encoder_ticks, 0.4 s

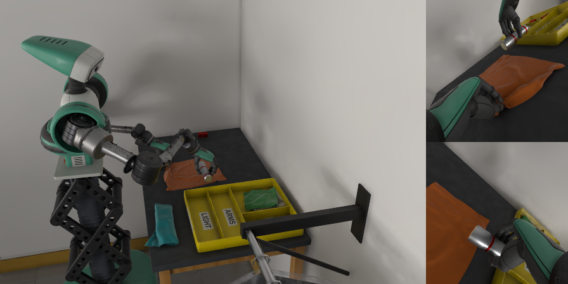R joints 67 37 -83 102 39 -69 66, 507 -66 89, -6 0 -100, 99 9 -6, 38, tips 14 21 124, 21 73 126, 4 74 125, -12 74 122, -28 71 109. L joints -23 36 -15 131 14 -46 25, 355 144 26, 15 -19 -97, -95 24 -20, 0, tips 15 -42 125, 21 -55 126, 3 -49 126, -13 -47 121, -28 -49 109. Torso joints 346. Base. Camera 246 -1619 1069, 17 87 -47, 98 -20 -3
2808,2469,1104,3203,2489,1259,2795,38,14,21,124,21,73,126,4,74,125,-12,74,122,-28,71,109,1790,2461,1879,3533,2204,1530,2333,0,15,-42,125,21,-55,126,3,-49,126,-13,-47,121,-28,-49,109,346,0,0,2048

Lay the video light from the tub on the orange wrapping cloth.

2814,2359,1082,3168,2484,1210,2838,23,14,41,119,21,63,123,4,68,124,-13,71,121,-27,70,109,1768,2455,1885,3533,2185,1570,2333,0,17,-64,116,20,-43,121,4,-42,123,-13,-46,121,-28,-49,109,346,0,0,2048
